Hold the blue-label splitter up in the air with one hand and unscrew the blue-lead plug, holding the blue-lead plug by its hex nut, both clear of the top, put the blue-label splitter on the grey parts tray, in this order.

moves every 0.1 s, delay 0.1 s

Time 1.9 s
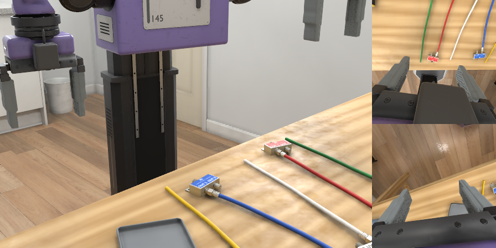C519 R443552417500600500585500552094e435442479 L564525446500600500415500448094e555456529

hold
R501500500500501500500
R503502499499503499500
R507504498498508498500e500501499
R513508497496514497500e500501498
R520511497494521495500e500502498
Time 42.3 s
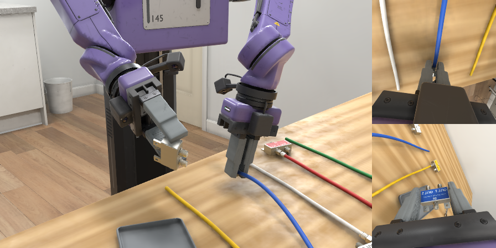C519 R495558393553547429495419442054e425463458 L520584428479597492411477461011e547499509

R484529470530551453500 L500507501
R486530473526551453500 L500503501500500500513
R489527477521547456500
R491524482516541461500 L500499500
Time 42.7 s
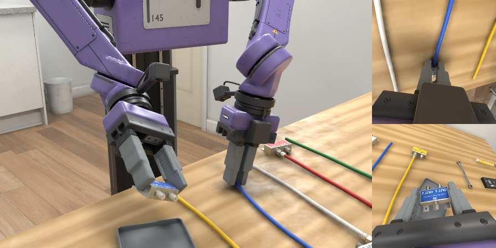C519 R490567383535550421428460443054e420476451 L520586428479597491411477461024e547503509

R494519488511532468500 L502491501
R497514493508524476500 L504482502
R498508496504515485500 L507469503
L509460504
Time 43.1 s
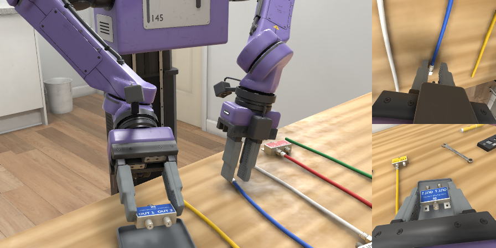C519 R488574379523550417404496471054e419487448 L520583428479597491411477461024e548501509

L510456504
L510456505500500500540
L507464504500500500540
L506472503501500500526
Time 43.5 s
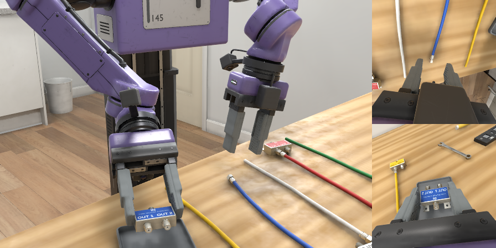C519 R488574379522550416403500475054e420489447 L523570429479597491411477461059e552490511

L503484502
hold
hold
L501499500
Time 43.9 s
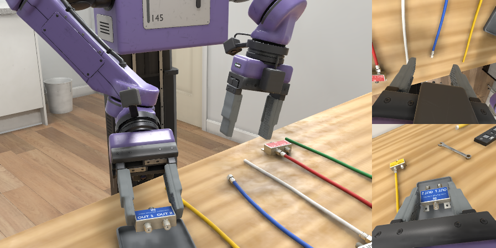C519 R488574379522550416403500475054e420489447 L524565430479597492411478461070e553486512

hold
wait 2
R502506498
R503513495
R503519493
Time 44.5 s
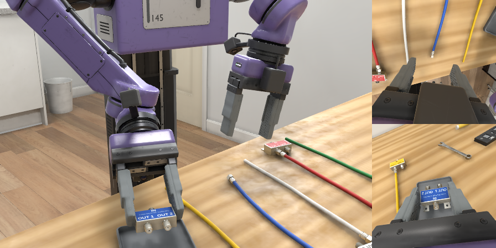C519 R489575378522550416403500475054e420489447 L525564430479597492411478461070e553486512

R502520493
R501518496
R501515499
hold
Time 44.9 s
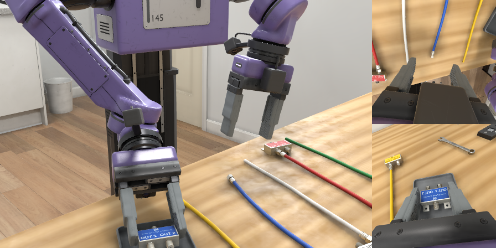C519 R489581376522550416403500475054e423493446 L525565429479597492411478461070e553486512

hold
R500501500
hold
hold
R500500500500500500510
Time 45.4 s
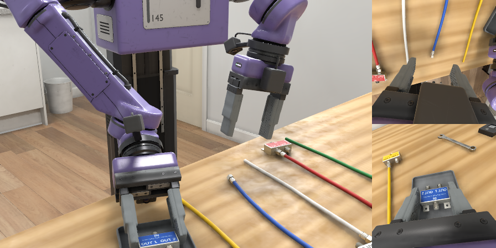C519 R489583376522550416403500475054e424495446 L525564429479597492411478461070e553486512

R500500500500500500507
hold
hold
R500495501
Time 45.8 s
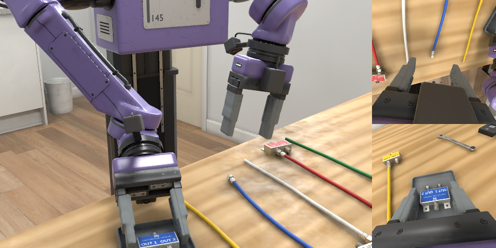C519 R489583376522550416403500475061e424495446 L525564430479597492411478461070e553486512

R500487502
R499476505
R497466509
R496459516
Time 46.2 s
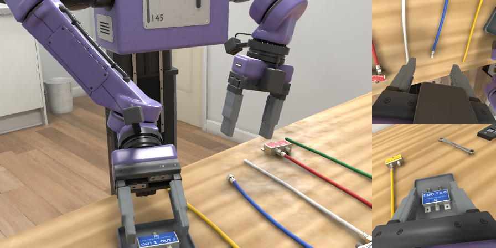C519 R489579377522550416403500475061e423493446 L525565429479597492411478461070e553486512

R494456523e477470512
R493460525500500500533e478472513
R494468523
R495479517
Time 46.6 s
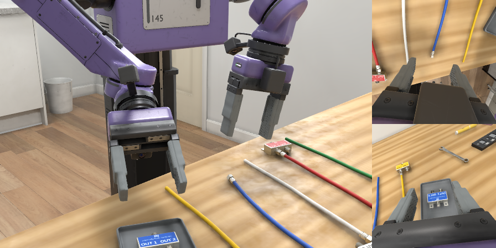C519 R487566384522550416403500475085e416484450 L525565430479597492411478461070e553486512

R497489510
hold
L500500500
hold
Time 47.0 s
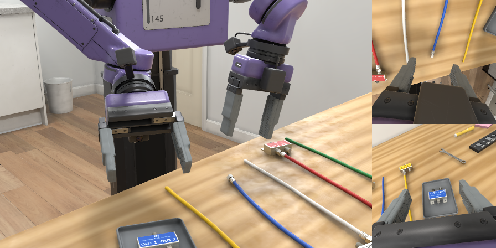C519 R486562387522550416403500475094e412481452 L525564430479597492411478461070e553486512

hold
hold
hold
hold
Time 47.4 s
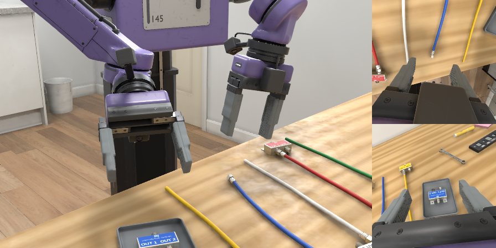C519 R486562387522550416403500475094e412481452 L525564430479597492411478461070e553486512

hold
hold
hold
hold
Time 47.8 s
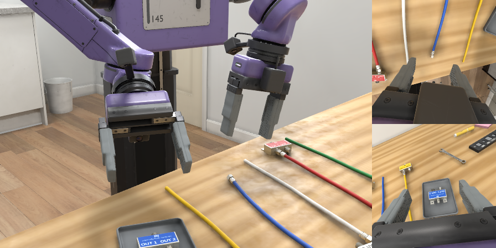C519 R486562387522550416403500475094e412481452 L525564430479597492411478461070e553486512

done
